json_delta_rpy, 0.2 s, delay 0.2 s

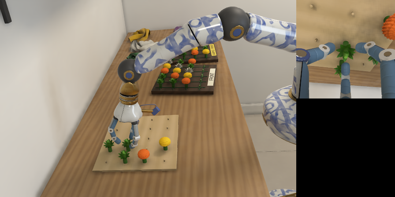R 699 154 51, 17 3 -98, 34 94 9, 42, tips 0 -30 147, 25 14 147, -25 14 146. Base. Camera 469 1045 663, 14 -88 -45, -99 -10 -11

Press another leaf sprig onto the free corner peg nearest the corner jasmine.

{"arm": {"grip": 0.28, "thumb": {"thumb_x": 0.0, "thumb_y": 3.1, "thumb_z": 0.0}, "index": {"index_x": -3.2, "index_y": -1.2, "index_z": -0.1}, "middle": {"middle_x": 1.7, "middle_y": -0.9, "middle_z": 0.0}}}
